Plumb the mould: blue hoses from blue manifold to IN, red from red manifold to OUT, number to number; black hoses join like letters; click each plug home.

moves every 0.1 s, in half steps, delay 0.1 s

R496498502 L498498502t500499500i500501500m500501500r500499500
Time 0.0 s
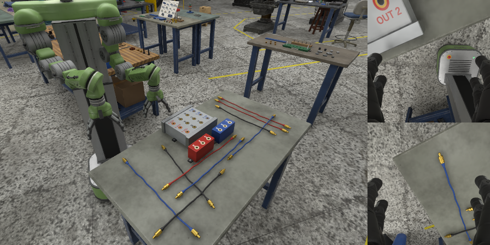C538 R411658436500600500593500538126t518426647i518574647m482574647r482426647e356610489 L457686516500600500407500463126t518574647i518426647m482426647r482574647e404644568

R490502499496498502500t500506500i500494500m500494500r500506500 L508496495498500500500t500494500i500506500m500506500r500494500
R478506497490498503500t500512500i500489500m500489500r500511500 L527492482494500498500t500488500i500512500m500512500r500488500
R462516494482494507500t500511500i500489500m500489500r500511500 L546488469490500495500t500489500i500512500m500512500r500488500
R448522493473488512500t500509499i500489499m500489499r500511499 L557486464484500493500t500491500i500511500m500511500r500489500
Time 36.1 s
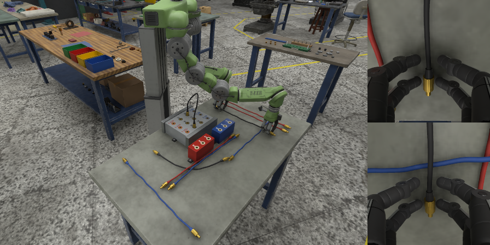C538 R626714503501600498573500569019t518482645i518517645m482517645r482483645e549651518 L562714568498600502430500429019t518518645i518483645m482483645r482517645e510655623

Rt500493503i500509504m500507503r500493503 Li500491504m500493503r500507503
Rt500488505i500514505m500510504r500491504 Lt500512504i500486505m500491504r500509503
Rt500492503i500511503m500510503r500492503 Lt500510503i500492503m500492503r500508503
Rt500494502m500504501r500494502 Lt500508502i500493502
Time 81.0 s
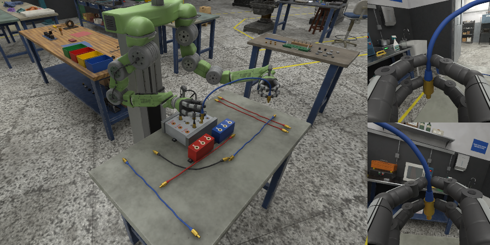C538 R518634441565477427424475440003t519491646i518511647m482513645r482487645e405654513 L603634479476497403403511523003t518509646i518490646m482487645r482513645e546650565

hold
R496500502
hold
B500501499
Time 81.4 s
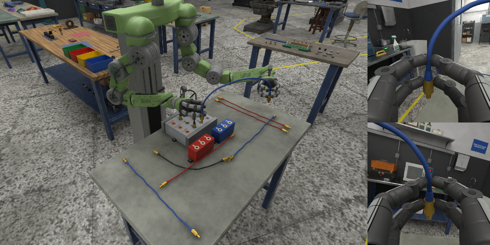C538 R518634441565477427424475440003t519492646i518511647m482513645r482487645e405654513 L603634479476497403403511523003t518509646i518490646m482487645r482513645e546650565

B499502498
B497503496
B496504495
B495505493
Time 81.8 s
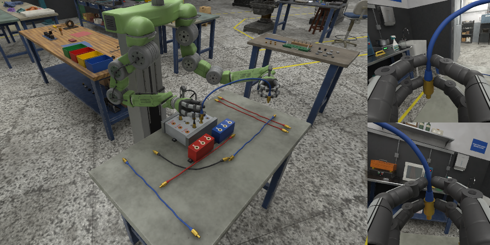C538 R517634441564478427423475441003t519492646i518511647m482513645r482487645e405654514 L602634479475497403404511524003t518509646i518490646m482487645r482513645e546650566

B495506492
B494507491
B494508491
B493508490
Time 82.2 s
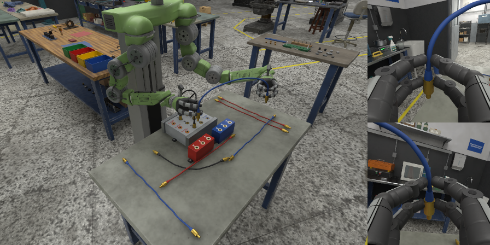C538 R514634443562477425422475442003t519492646i518511647m482513645r482487645e404654519 L600634479473497404404511526003t518509646i518490646m482487645r482513645e546650567

B493508489
B493508489
B493508490
B494508491
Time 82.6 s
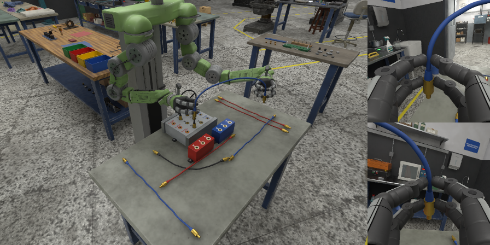C538 R510634446560477423420475445003t519492645i518511648m482513645r482487645e402654525 L597634479470497405405511529003t518509646i518490646m482487645r482513645e546650568

Ri500442438 B494507492
B495506492
B495505493
L496498500 B497504495
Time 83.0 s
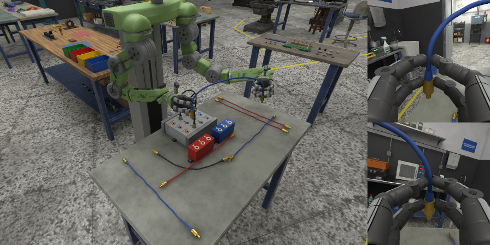C538 R507634449558477422419475447003t519492645i518512648m482513645r482487645e401654530 L595634480468497405406511532003t518509646i518490646m482487645r482513645e546650570

Rt500544464 B498503497
hold
B497503496
B491509487
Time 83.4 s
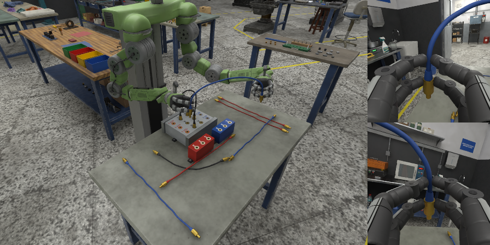C538 R506634450557478421419475448003t519493645i518512648m482513645r482487645e400654533 L594634479467497406406511533003t518509646i518490646m482487645r482513645e546650571

B483521474
B474532460
B467541450
B463547443
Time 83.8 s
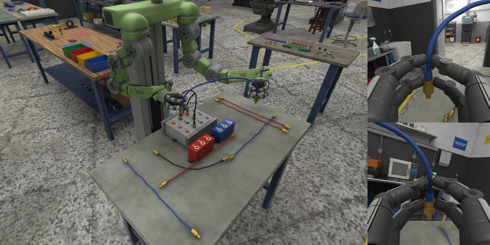C538 R495635457551478417414476454003t519493645i518512648m482513645r482488645e397654546 L585634479459497409409511540003t518509646i518490646m482487645r482513645e545650575

Ri500441437 B461551439
R504500500 B461551438
L504504494500500502500 B464547442
L502502494 B469540450
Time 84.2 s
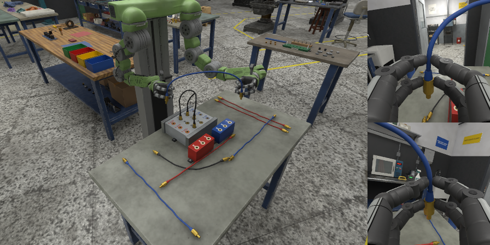C538 R477634481536477409408475470003t519493644i518512648m482513645r482488645e396654582 L569633487444497417418511555003t518509646i518490646m482487645r482513645e546650585

B475532460
B483522473
B492510487
hold
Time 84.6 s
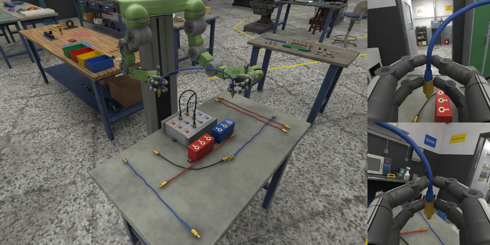C538 R468633495526477406405475480003t519494644i518513648m482513645r482488645e399654609 L561633492436496424424511564002t518509646i518490646m482487645r482513645e548650593

hold
hold
Rt499542466
hold
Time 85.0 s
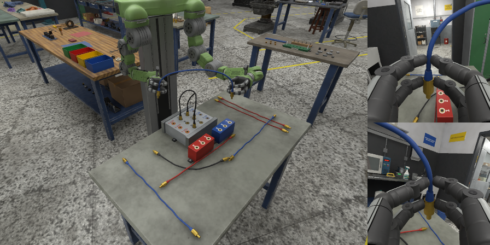C538 R467635492526478406405476480003t519494644i518513648m482513645r482488645e399654608 L560634489436497424424511564002t518509646i518490646m482487645r482513645e548650592

hold
hold
hold
hold
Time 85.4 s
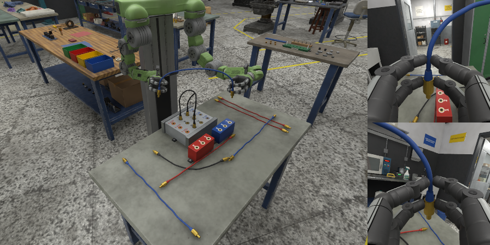C538 R468634494526477406405475480002t519495644i518513648m482513645r482488645e398654608 L561633491436496423424511564002t518509646i518490646m482487645r482513645e548650593

hold
hold
hold
R509508519 L498508506
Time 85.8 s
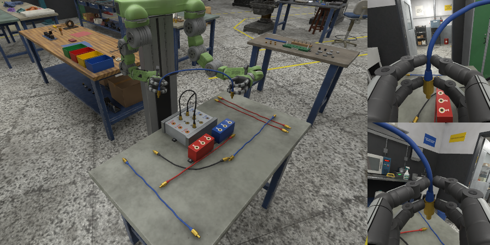C538 R468634493526478406405475480002t519495643i518513648m482513645r482488645e399654608 L561634490436497424424511564002t518509646i518490646m482487645r482513645e548650592

R522518536500498498500 L498520506
R531526552498492498500 L496532506
R534532562498488496500e426502411 L496536506502502500500e496504504
R535536572500486496500 L494542506504502502500
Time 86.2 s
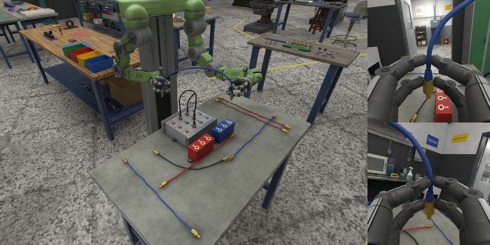C538 R473638501529477407406476477002t519495643i518513648m482514645r482488645e390654600 L560639491436496424424511564002t518509646i518490646m482487645r482513645e548652593

R539538579502484494500 L493544508
R543544579505482492500 L493548508504500502500
R545550577507484492500 L495550508504500502500
R549554573511490493500 L493550508504500502500
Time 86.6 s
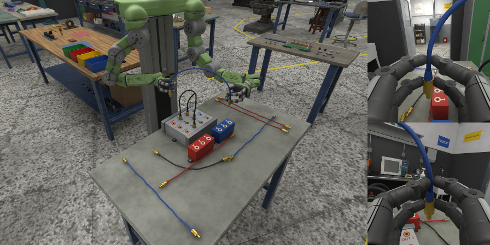C538 R481647517539477411408481465002t519495643i518513648m482513645r482488645e379654572 L559648492435498424424508564002t518509646i518490646m482487645r482513645e546653595

R554556568514498493500 L493550508504500502500
R560558564516504493500 L495552510506500504500
R564558562518510493500t499540468 L495550512506500504500
R566556558518518493500 L495550514504498502500
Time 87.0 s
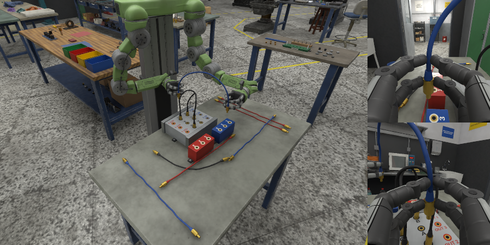C538 R494661532537486408407491464001t519496643i518513649m482513645r482488645e401666556 L558661493435499424424503565002t518509646i518490646m482487645r482513645e545657596

R568554557518524493500 L495550512504498502500
R571552553518528495500 L495554508504500502500
R571552543518530495500 L492554501t500456463
R557550512514524497500 L479554489502500500500
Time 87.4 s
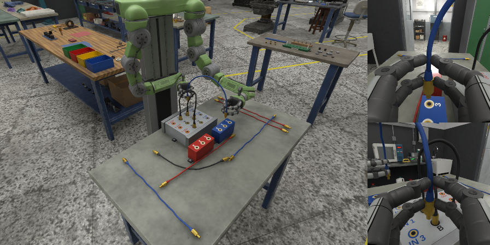C538 R506671541521494402402498479001t519496643i518513649m482513645r482488645e421673565 L557671494436499423423501564002t518509646i518490646m482487645r482513645e544658597

R537544482510516497500i500440435 L468550474504500500500
R516534463 L464534466
R503524460 L466520466
R496512474 L477508478
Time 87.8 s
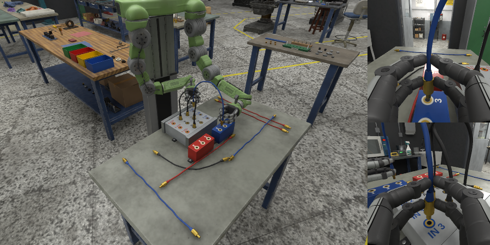C538 R513680536510500401401500490001t519497642i518513649m482513645r482488645e435675572 L551680488435500424424500565002t518508646i518490646m482487645r482513645e543659593

R497502492
L498498502
hold
hold
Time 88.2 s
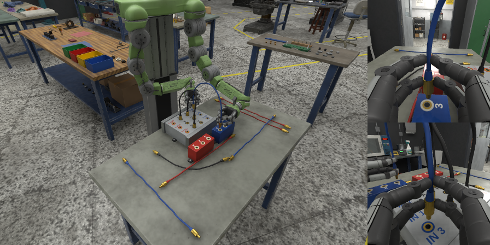C538 R513681535511500401401500489000t519497642i518513649m482513645r482488645e434675572 L550681487436500423423500564002t518508646i518490646m482487645r482513645e543659592

R498500500
hold
R500508502500500506500 L500504502498500498500
R504518504497500512500 L502512504496500498500
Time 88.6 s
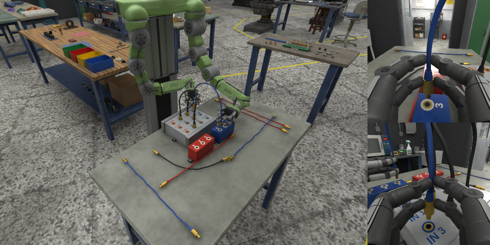C538 R513681535511500401401500489000t519498642i518514649m482513645r482488645e434675572 L550681487436500423423500564002t518508646i518490646m482487645r482513645e543659592

R504520504497500512500t500537470 L502516504
R502516502 L500514504498500500500
R500514502 L498512502
R498514502 L496516502
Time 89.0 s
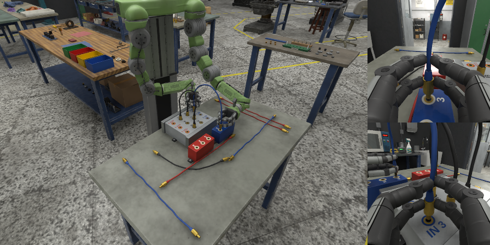C538 R514685535511499401401493489000t518500641i518514649m482513645r482488645e435675572 L551684488436499424424502564002t518508646i518490646m482487645r482513645e544659592

R496516502 L496516500
R496518500 L498516500
R496516498
hold
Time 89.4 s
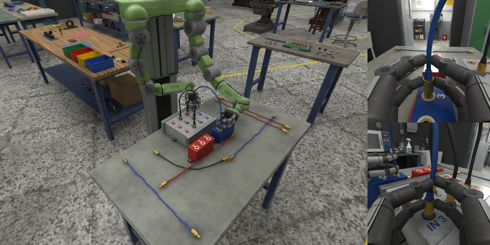C538 R514687536511499401401494489000t518500641i518514649m482513645r482488645e436675573 L551686488436499423423502564002t518508646i518490646m482487645r482513645e545659590

hold
hold
R498518496504500500500 L498516500502500498500
R498528494 L498528498504500496500
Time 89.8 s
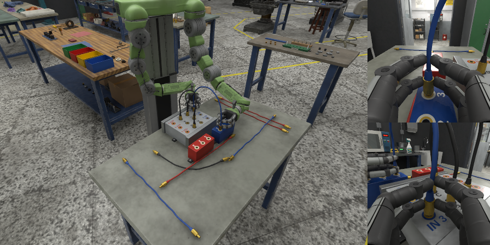C538 R514687536511499401401494489000t518500641i518514649m482513645r482488645e436675573 L551687487436499423423502564002t518508646i518490646m482487645r482513645e545659590

R499538492506502500500 L498536498
R499542490508502503500r500553449 L498544498506500498500
R499536488 L498542496
R499534486 L500536494
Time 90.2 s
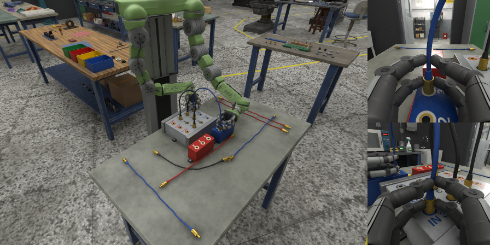C538 R515689536511500401401495489000t519500641i518515649m482514645r482489644e437675573 L551688487436500423423504564002t518508646i518490646m482487645r482513645e547658589

hold
R499532488 L500532496
R497518492502500502500 L500518498
R494504494500500502500 L498504500502500504500
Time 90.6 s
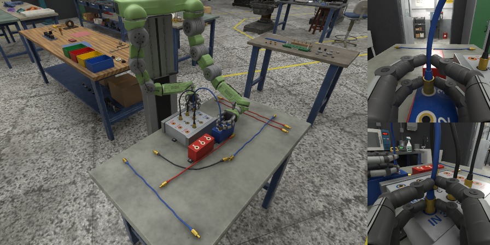C538 R515689536511500401401494489000t519501641i518515649m482514645r482489644e437675573 L551688487436500423423503564002t518508646i518490646m482487645r482513645e547657588

R496498496 L500498502
R496496496498502500500 L500496502
L498494502
R496496498m500445448
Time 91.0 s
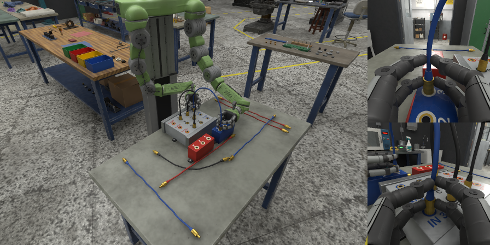C538 R515689536511500401401493489000t519501641i518515649m482514645r482489644e436675573 L551688487436500423423502564002t518508646i518490646m482487645r482513645e545659590

hold
hold
Rt500530476i500441443m500448455r500549457 L500496502t500460468i500553449m500551455r500449455
R496496500t500509493i500462474m500468481r500529483 Lt500481487i500532478m500530481r500469481
Rt500481504i500499495m500502499r500495500 L500496504t500510499i500495498m500497499r500503499
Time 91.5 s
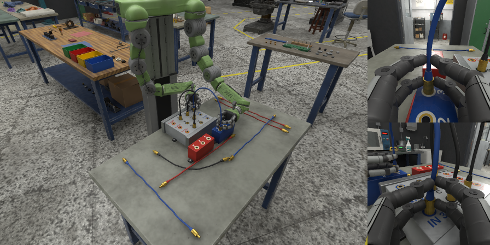C538 R514689536511500401401493489000t519501642i518515649m482514645r482489644e436675573 L551688487436500423423502564002t518509646i518490646m482487645r482513645e545659591

R496496504t500470505i500515497m500516501r500482502 L502496506t500521501i500480500m500483501r500517501
R495494522t500467506i500519497m500519501r500480502 L513494519t500523502i500476501m500481502r500519501
R495492542t500479503i500519501m500518502r500482502 L526494536t500516502m500483502r500518501
R503482552496496500500t500495501i500508501m500507501r500493501 L537490547t500504500i500492500m500494500r500506500
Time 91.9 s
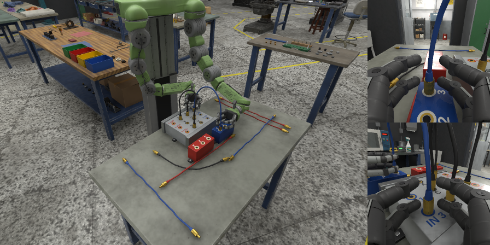C538 R514688539511499401401494489040t519470647i518527646m482528646r482473646e437675573 L553687490436500423423502564040t518530647i518473646m482472647r482528646e546660593

R511472549492492501500t500502500i500501501m500501500r500499500 L547486549502502496500i500499500
R528458526482484503500m500498500r500502500 L555486548511502491500r500497500
R548448499474476504500 L561486542515502487500t500499500m500501500
R565444484472470504500 L566492538519500485500
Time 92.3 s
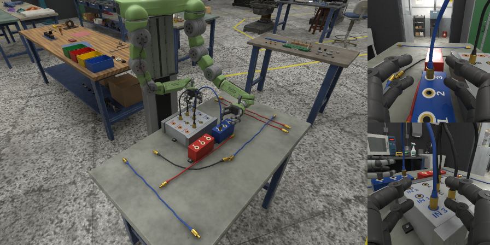C538 R517682546517493402402492484045t519469647i518531647m482531647r482469647e438675574 L562685499436504424424502565045t518531647i518469646m482469646r482531646e548659596

R577444481472464504500 L566496534519500483500
R583446485476462502500 L564496532519500483500
R587448490478460503500 L560496532519500483500
R591448494482460503500 L556498532517498485500
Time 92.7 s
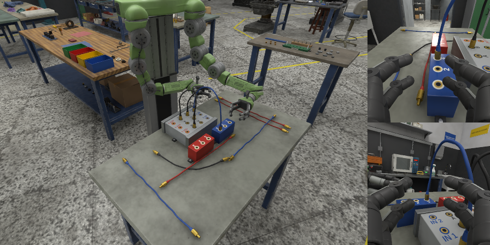C538 R533670543539476411408484464045t519470647i518530647m482530647r482470647e437675573 L576684506437521425424502565044t518530647i518470646m482470646r482530646e554655598

R590450498484460501500 L552498529515498487500
R592450500486460501500 L550500529515498487500
R592452502488458503500 L550500527515500487500
R592452504490458505500 L548500527515498487500
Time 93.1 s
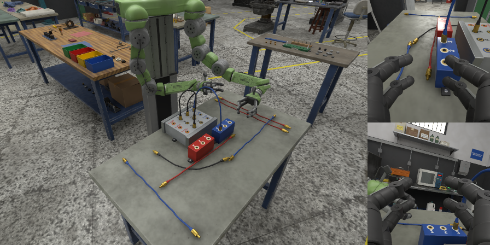C538 R553660543561467428421477444045t519470647i518530647m482530647r482470647e440674573 L588685513441535428423502564044t518530647i518470646m482470646r482530646e560651598

R592452506490456505500 L546498527515498487500
R592452506491456507500 L546498529515498485500
R594452506491454509500 L548496531515498485500
R596452506491452513500 L550496533517498485500
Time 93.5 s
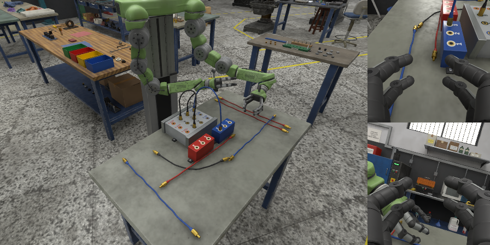C538 R576649545582466454444469423045t519470647i518530647m482530647r482470647e449672572 L600685519446550432423502563044t518530647i518470646m482470646r482530646e567646599

R594456504491450519500 L552496535517498483500
R584460500490452523500 L550496531517498483500
R572466497492456526500 L544494531515500483500
R561472490492458530500 L540492531515500483500
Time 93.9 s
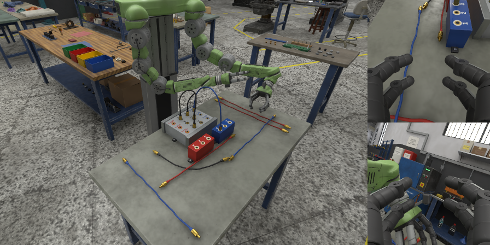C538 R594642547595474482472459413044t519470647i518530647m482530647r482470647e458668568 L610685526452561437422503562044t518530647i518470646m482470646r482530646e570642599

R553476481492458538500 L540490533517500481500
R542486471491462546500 L542488535517500479500
R529494460491468549500 L540488535518500477500
R511502449490474553500 L536488534518502477500
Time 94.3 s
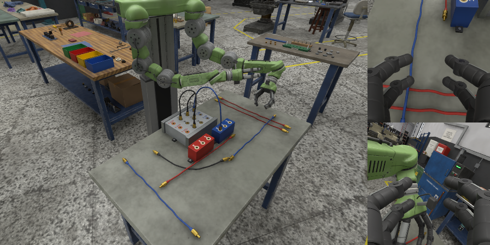C538 R607639544599502513513451414044t519470647i518530647m482530647r482470647e473648558 L621684534462575446423507563044t518530647i518470646m482470646r482530646e574638600

R494504441488478557500 L532484532518502477500
R476506434488484559500 L528482530518504477500
R462508431488490561500 L524482530516504477500
R451508429488494561500 L522480528516506477500
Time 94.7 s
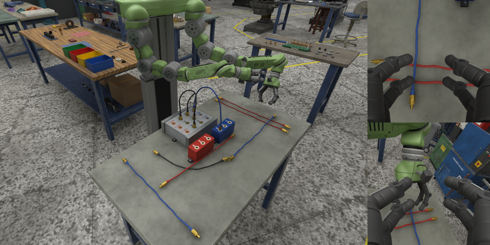C538 R607641533590536525540454421044t519470647i518530647m482530647r482470647e481635550 L628682540473585455425510565044t518530647i518470646m482470646r482530646e574636600

R438508430488496559500 L520480529516506477500
R428506431488498559500 L520478527514508475500
R422506435488502557500e526426466 L520478529514508475500
R418502438486502557500 L522476532514508477500
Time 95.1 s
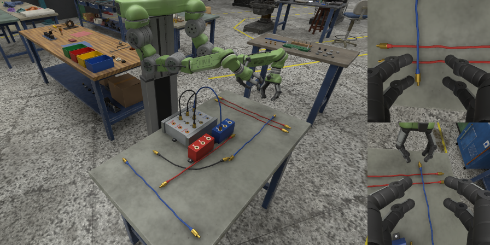C538 R595644518566571522559469425044t519470647i518530647m482530647r482470647e487618541 L633679546486593466430516570044t518530647i518470646m482470646r482530646e573636599

R415502444486502555500 L526476534512508477500
R423500453489502547500 L532478536509508481500
R438500466490502535500 L538480539507506486500
R459498479493502522500 L532484530505504492500
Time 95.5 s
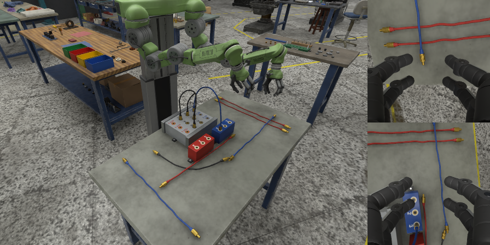C538 R578645505536592514565486426044t519470647i518530647m482530647r482470647e490604536 L640675553500596474437520575044t518530647i518470646m482470646r482530646e572636600

R480498493 L515492515
hold
R496500502 L496498502
hold
